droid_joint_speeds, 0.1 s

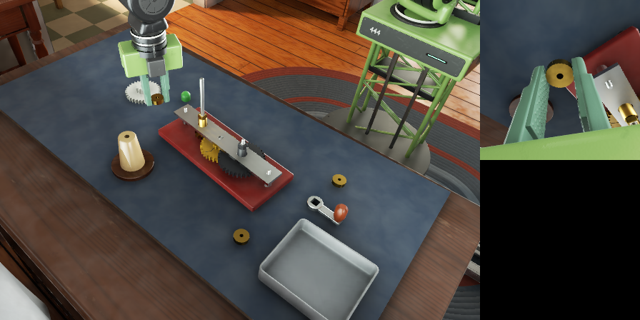R joints 11 46 88 0 46 -79, 938 -163 74, 0 0 -100, -93 38 0, 26. Torso joints 583. Camera 1302 413 606, -51 -46 -73, -71 71 5

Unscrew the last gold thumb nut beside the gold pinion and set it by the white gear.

[0.04, 0.09, -0.12, -0.05, 0.05, 1.38, 1.00, -0.001]
